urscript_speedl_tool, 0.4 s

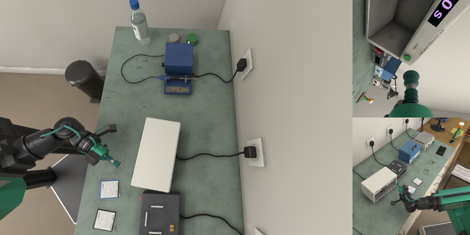R -180 480 -19, 82 12 -56, 48 -69 54, 40. Camera 600, 0 96 28, 100 0 0

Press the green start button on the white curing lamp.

speedl(in_tool([-0.014, -0.047, 0.012, -0.32, -0.26, 0.12]), a=5)
rq_move(0)
